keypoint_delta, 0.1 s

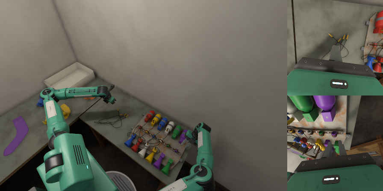R 323 1041 407, -49 85 -21, 78 31 -55, 22. L -249 952 743, 19 95 26, 77 2 -64, 0. Base. Camera 1145, 1 76 66, 100 -1 0

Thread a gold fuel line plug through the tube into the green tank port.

R500499499499501501499501501 L499500500519501483481500515 B500500500
